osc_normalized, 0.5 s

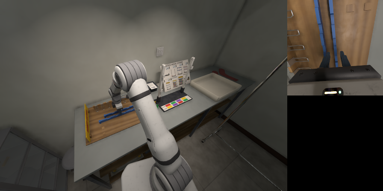R 573 199 63, 0 0 -100, -98 -21 0, 33. Base. Head -14 41. Camera 6 130 715, 73 -18 -66, -24 -97 0

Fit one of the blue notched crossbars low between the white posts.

[-0.003, -0.004, -0.061, -0.003, 0.004, 0.012, 0.40, 0.000, 0.000, 0.000, 0.000, 0.000]
